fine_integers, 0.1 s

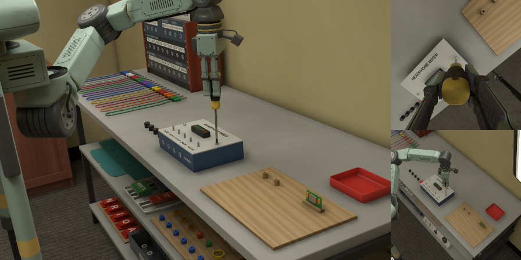R 654 -73 224, -1 0 -100, -74 -68 1, 30. Base. Camera -8 -1182 576, 44 83 -34, 86 -50 -8
65417,-7315,22445,28726,-12586,-67,3035,0,0,0

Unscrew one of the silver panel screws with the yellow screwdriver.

65439,-7335,22239,31037,-4746,-13,1882,-2,4,0
